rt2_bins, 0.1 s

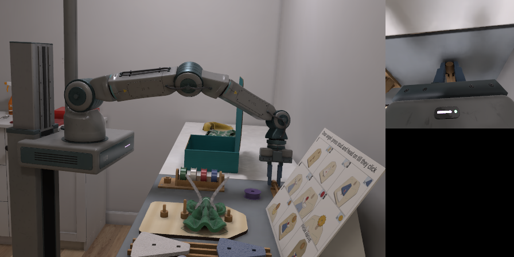R 744 98 20, 2 -18 -98, 99 15 -1, 20. Base. Camera 724 -1275 454, -20 96 -18, 98 21 4

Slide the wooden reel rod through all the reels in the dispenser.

0 128 128 129 128 128 128 233 128 128 128
